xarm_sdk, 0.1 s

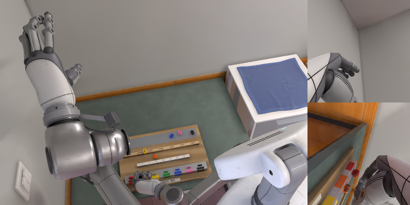R 541 12 64, 78 -49 -39, 53 85 -1, 0, tips 19 47 123, 20 58 123, 7 49 68, -11 46 60. L 504 148 852, 77 -62 -17, -35 -19 -92, 104, tips 9 10 133, 25 -112 135, 6 -113 135, -11 -113 131. Base. Camera -7 313 1235, 52 -39 -76, -66 -75 -8
right.set_servo_cartesian([541.3, 12.1, 64.3, -179.2, 67.3, 148.8])
right.set_gripper_position(0)
right.move_thumb(19.1, 47.3, 122.6)
right.move_index(20.0, 57.7, 123.4)
right.move_middle(6.7, 48.9, 67.9)
right.move_ring(-10.7, 46.4, 60.3)
left.set_servo_cartesian([503.7, 147.8, 852.3, -100.4, -21.2, -125.3])
left.set_gripper_position(850)
left.move_thumb(8.8, 9.9, 133.1)
left.move_index(24.9, -112.4, 134.9)
left.move_middle(6.5, -112.6, 135.3)
left.move_ring(-11.3, -113.2, 131.3)
base.move(0.0, 0.0, 0.0)

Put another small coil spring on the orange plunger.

right.set_servo_cartesian([539.4, 12.0, 62.7, -177.1, 71.4, 150.7])
right.set_gripper_position(5)
right.move_thumb(24.1, 67.4, 110.5)
right.move_index(22.6, 41.8, 114.3)
right.move_ring(-10.8, 46.5, 60.3)
left.set_servo_cartesian([503.6, 148.0, 852.3, -100.4, -21.2, -125.3])
